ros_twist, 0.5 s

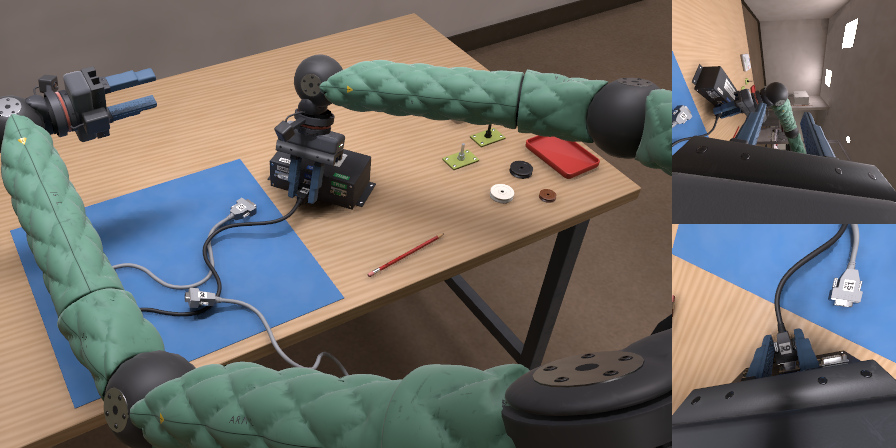R 893 196 42, -25 24 -94, 69 72 0, 29. L 960 433 271, 17 -99 -1, -25 -5 97, 50. Camera -109 539 948, 68 -28 -68, -36 -93 2

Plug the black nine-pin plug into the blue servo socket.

right_twist: {linear: {x: 0.010, y: -0.010, z: -0.002}, angular: {x: -0.02, y: 0.00, z: 0.00}}
right_gripper: {position: 0.000}
left_twist: {linear: {x: 0.001, y: -0.002, z: 0.000}, angular: {x: 0.00, y: 0.00, z: 0.00}}
left_gripper: {position: 0.050}
